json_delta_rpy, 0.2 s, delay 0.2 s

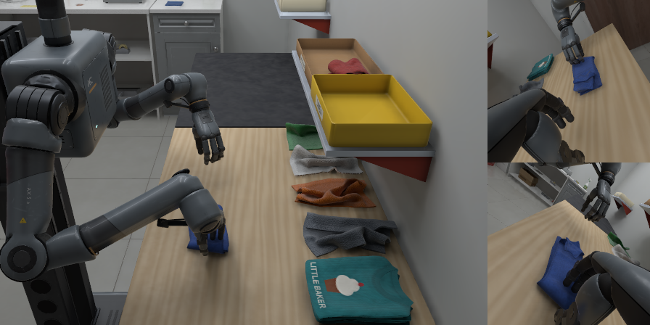R 397 -199 30, 1 6 -100, 11 99 7, 37, tips 17 21 123, 26 73 124, 6 74 124, -15 73 121. L 374 142 91, 0 0 -100, -49 87 0, 46, tips 17 -15 124, 26 -78 125, 6 -78 125, -15 -79 121. Base. Camera 477 -1061 782, 1 86 -51, 100 -1 0

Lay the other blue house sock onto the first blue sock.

{"right": {"grip": 0.37, "thumb": {"thumb_x": 0.0, "thumb_y": -6.1, "thumb_z": 1.0}, "index": {"index_x": -0.1, "index_y": 2.6, "index_z": 0.0}, "ring": {"ring_x": 0.1, "ring_y": 4.0, "ring_z": 0.0}}}
